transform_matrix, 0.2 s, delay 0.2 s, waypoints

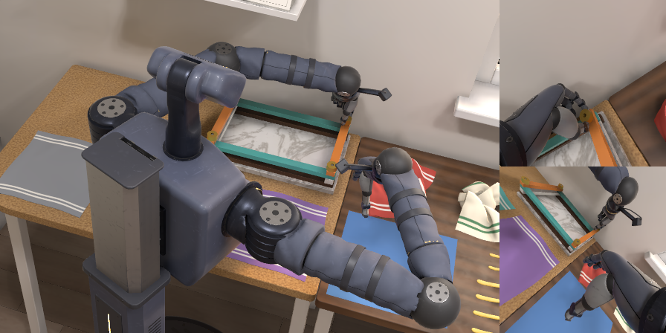R 405 -245 932, 0 0 -100, 74 67 0, 96, tips 15 -12 123, 21 106 124, 4 106 125, -13 107 122, -28 104 102. L 682 -28 871, 0 0 -100, -92 -39 0, 9, tips 9 -30 124, 21 -64 126, 7 -45 70, -10 -41 62, -22 -41 56. Base. Camera -755 -732 2144, 59 42 -69, 63 -77 8
right matrix: -0.667 0.745 -0.001 0.405 0.745 0.667 0.000 -0.245 0.001 -0.001 -1.000 0.932; gripper: 0.096; thumb: 0.015 -0.012 0.123; index: 0.021 0.106 0.124; middle: 0.004 0.106 0.125; ring: -0.013 0.107 0.122; little: -0.028 0.104 0.102
left matrix: 0.391 -0.920 0.000 0.682 -0.920 -0.391 0.000 -0.028 0.000 0.000 -1.000 0.871; gripper: 0.009; thumb: 0.009 -0.030 0.124; index: 0.021 -0.064 0.126; middle: 0.007 -0.045 0.070; ring: -0.010 -0.041 0.062; little: -0.022 -0.041 0.056
base: 0.000 0.000 0.000

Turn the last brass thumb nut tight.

left matrix: 0.390 -0.921 -0.001 0.681 -0.921 -0.390 0.000 -0.029 0.000 0.001 -1.000 0.871; gripper: 0.000; thumb: 0.005 -0.043 0.122; index: 0.025 -0.051 0.123; middle: 0.007 -0.045 0.069; ring: -0.010 -0.041 0.061
base: 0.000 0.000 0.001
